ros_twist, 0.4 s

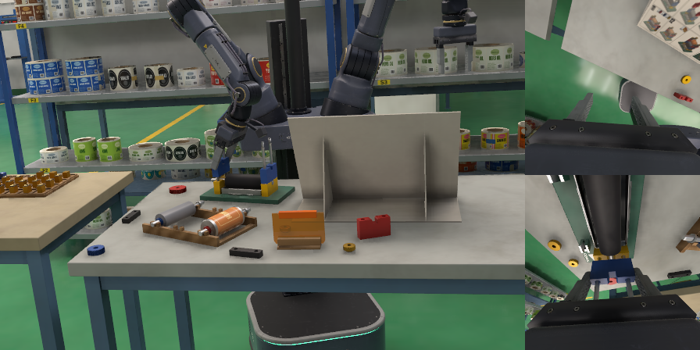R 345 -317 106, -24 -38 -89, 85 -53 0, 75. L 426 374 323, 0 0 -100, 0 -100 0, 70. Base. Camera 2252 -457 565, -96 13 -26, 15 98 -8

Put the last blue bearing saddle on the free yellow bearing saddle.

right_twist: {linear: {x: -0.002, y: 0.001, z: -0.030}, angular: {x: 0.00, y: 0.00, z: 0.00}}
right_gripper: {position: 0.065}
left_twist: {linear: {x: -0.001, y: 0.001, z: 0.001}, angular: {x: 0.00, y: 0.00, z: 0.00}}
left_gripper: {position: 0.070}
cmd_vel: {linear: {x: 0.000, y: 0.000}, angular: {z: 0.000}}
